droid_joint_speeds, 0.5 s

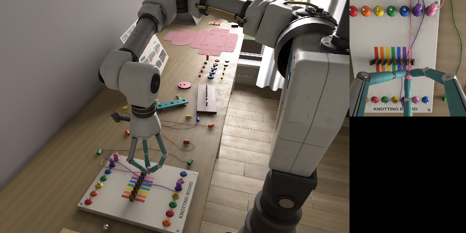R joints 103 19 -112 111 -88 69 25, 374 30 66, 0 0 -100, -43 -90 0, 8, tips 0 -10 198, 9 6 199, -9 5 199. Torso joints 341. Base. Camera 114 502 645, 28 -76 -59, -93 -36 1

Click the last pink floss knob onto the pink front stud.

[-0.07, -0.02, -0.06, 0.08, -0.13, -0.06, 0.13, 0.95, 0.000, 0.000, 0.000, 0.000, 0.000, 0.000, 0.000, 0.000, 0.000, 0.000, 0.000, 0.000, 0.000]
